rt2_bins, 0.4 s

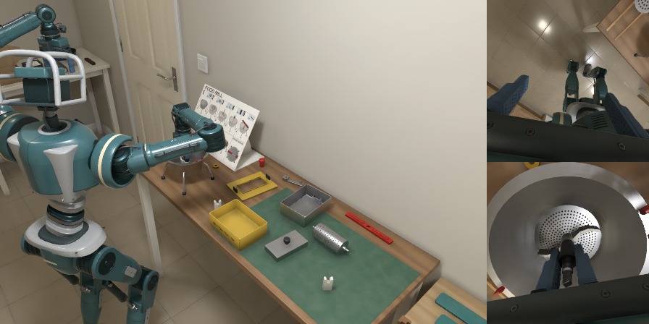R 431 -248 128, 0 0 -100, -70 -72 0, 21. L 341 240 484, 0 0 -100, 0 -100 0, 110. Base. Camera -796 -984 1020, 78 30 -55, 36 -93 0

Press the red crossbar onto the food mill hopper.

0 128 128 130 128 128 128 177 128 128 128 128 128 128 0 128 128 128
